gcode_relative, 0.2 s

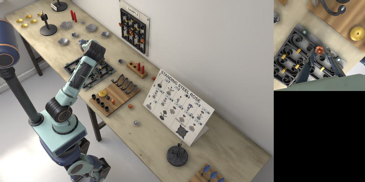R 450 267 50, 11 -8 -99, -60 -80 0, 34. Base. Camera -169 -832 1468, 41 45 -80, 73 -68 0

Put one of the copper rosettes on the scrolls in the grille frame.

G91 G1 X0.8 Y-0.5 Z-0.2 A0.0 B0.0 C0.0 S44.6
